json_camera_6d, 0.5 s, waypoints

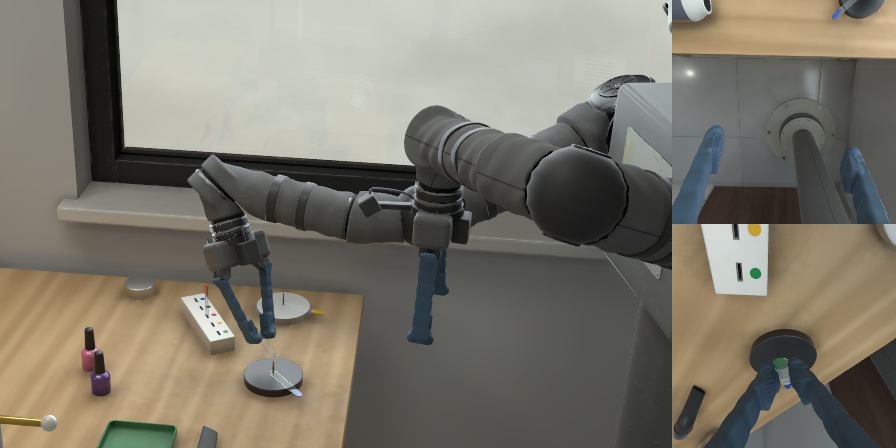R -123 177 1794, 27 96 5, 78 -25 57, 10. L 129 119 1533, -4 90 43, 24 -42 88, 124. Camera 1012, 3 -90 -43
{"right": {"position": [-0.123, 0.177, 1.794], "rotation": [-0.565, 0.111, 0.818, 0.781, -0.249, 0.573], "gripper": 0.010}, "left": {"position": [0.129, 0.119, 1.533], "rotation": [-0.971, -0.134, 0.199, 0.237, -0.415, 0.878], "gripper": 0.124}}

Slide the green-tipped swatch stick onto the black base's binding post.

{"right": {"position": [-0.124, 0.182, 1.796], "rotation": [-0.544, 0.130, 0.829, 0.793, -0.242, 0.559], "gripper": 0.000}, "left": {"position": [0.129, 0.119, 1.533], "rotation": [-0.971, -0.133, 0.199, 0.237, -0.415, 0.878], "gripper": 0.124}}
